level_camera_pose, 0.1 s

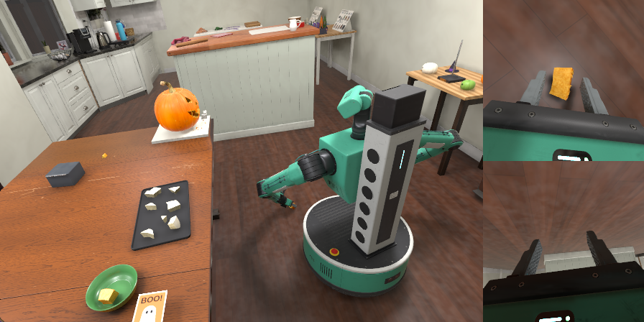R 781 1270 1605, -27 71 65, -93 0 -38, 70. L 212 1453 1578, 55 75 36, 67 -15 -73, 54. Base. Camera 1489, -7 54 84, 99 12 0
R695817651473571565407500462070 L553863644555575536567485427054 B500500500

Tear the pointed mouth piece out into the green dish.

R695818651 L555866646555576536568486428054
